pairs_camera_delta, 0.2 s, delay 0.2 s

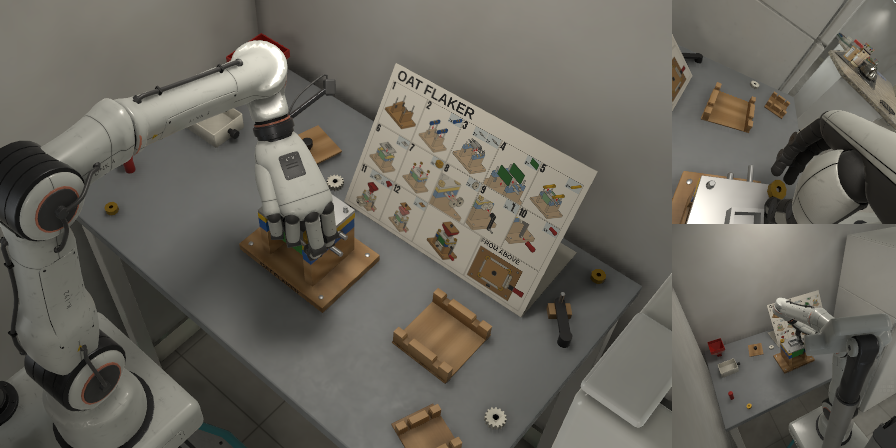R -44 17 1388, 1 63 78, 40 71 -58, 28, tips 22 41 177, 34 91 178, 9 91 178, -14 57 94, -30 55 84. Base. Camera 2101, -2 -63 -78

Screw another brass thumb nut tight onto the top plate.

position x=-33 y=-29 z=-14 rotation rx=-0.1 ry=-4.5 rz=-5.6 grip=+4 thumb thumb_x=+0 thumb_y=-1 thumb_z=+0 index index_x=+0 index_y=+3 index_z=+0 middle middle_x=+0 middle_y=+3 middle_z=+0 ring ring_x=+0 ring_y=+0 ring_z=-1 little little_x=+0 little_y=+0 little_z=+0 | base forward=+0 left=+0 turn_left=+0.0
